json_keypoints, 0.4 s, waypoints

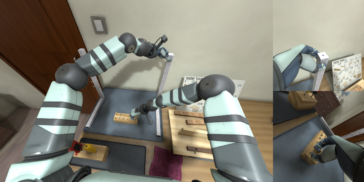R 424 44 80, 1 0 -100, 3 100 0, 18, tips 12 24 104, 20 54 105, 5 55 105, -8 34 56. L 623 -127 446, -2 -82 -57, -100 3 -1, 21, tips 13 -22 104, 19 -55 105, 5 -55 105, -8 -36 47. Base. Head 6 48. Camera 134 8 700, 67 6 -74, 10 -100 0
{"right": {"points": [422.5, 43.1, 199.8, 423.2, 24.8, 79.8, 424.4, 62.3, 79.9], "thumb": [12.2, 24.5, 104.4], "index": [19.5, 54.3, 105.4], "middle": [5.2, 54.9, 104.8], "ring": [-8.2, 33.8, 55.7]}, "left": {"points": [625.7, -27.9, 514.1, 603.0, -126.1, 445.9, 643.6, -127.3, 446.2], "thumb": [12.6, -21.8, 104.1], "index": [19.2, -55.0, 105.4], "middle": [4.7, -55.0, 105.0], "ring": [-8.4, -35.8, 47.2]}, "base": [0.0, 0.0, 0.000], "head": [0.097, 0.835]}

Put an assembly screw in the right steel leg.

{"right": {"points": [422.5, 43.6, 197.1, 423.1, 25.2, 77.1, 424.4, 62.9, 77.2], "thumb": [12.3, 24.2, 104.5], "index": [19.3, 54.4, 105.0], "middle": [5.2, 55.0, 104.8], "ring": [-8.2, 33.8, 55.8]}, "left": {"points": [625.6, -29.0, 515.0, 609.9, -126.6, 445.8, 636.3, -127.4, 446.0], "thumb": [14.9, -41.0, 97.7], "index": [17.9, -43.9, 102.2], "middle": [4.4, -44.8, 101.1], "ring": [-8.4, -35.0, 47.1]}, "base": [-0.1, -0.3, -0.001]}
